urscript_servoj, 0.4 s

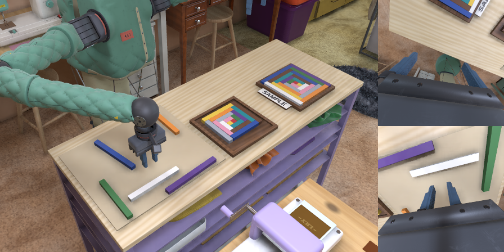R joints 123 65 -122 97 103 -86 39, 764 -519 88, 0 1 -100, -19 -98 -1, 29. L joints 116 59 -86 114 113 -108 59, 629 301 291, 0 0 -100, 0 -100 0, 110. Torso joints 467. Camera 1384 -1063 983, -47 57 -67, 77 64 0
servoj([2.1554, 1.1329, -2.1379, 1.6902, 1.8049, -1.5054, 0.6762]) # right
rq_move(187) # right
servoj([2.0195, 1.0314, -1.4936, 1.9850, 1.9768, -1.8839, 1.0289]) # left
rq_move(0) # left
set_torso([0.467])

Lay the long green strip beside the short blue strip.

servoj([2.1821, 1.2348, -2.1585, 1.5976, 1.7607, -1.5548, 0.4994]) # right
servoj([2.0194, 1.0313, -1.4937, 1.9838, 1.9766, -1.8845, 1.0279]) # left
